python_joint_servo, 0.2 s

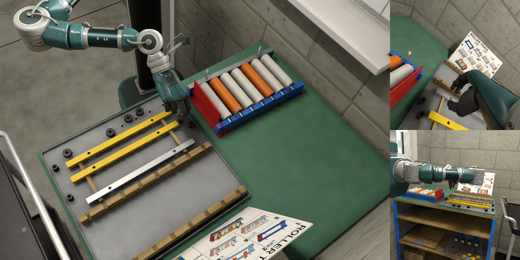R joints 89 53 -90 118 45 -65 65, 577 -114 136, 20 1 -98, 97 15 20, 24, tips 15 27 124, 24 66 125, 6 66 125, -10 40 66, -21 39 60. Torso joints 633. Base. Camera 1122 -354 1013, -45 25 -86, 40 91 5
arm.servo_j([1.550, 0.926, -1.564, 2.051, 0.790, -1.143, 1.137])
arm.gripper.move(0.024)
arm.move_thumb(0.015, 0.027, 0.124)
arm.move_index(0.024, 0.066, 0.125)
arm.move_middle(0.006, 0.066, 0.125)
arm.move_ring(-0.010, 0.040, 0.066)
arm.move_little(-0.021, 0.039, 0.060)
torso.move(0.633)
base.move(0.000, 0.000, 0.000)

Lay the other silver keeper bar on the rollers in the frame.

arm.servo_j([1.534, 1.012, -1.567, 1.966, 0.812, -0.992, 1.016])
arm.move_thumb(0.015, 0.026, 0.124)
arm.move_middle(0.006, 0.066, 0.126)
arm.move_little(-0.021, 0.039, 0.059)
torso.move(0.637)
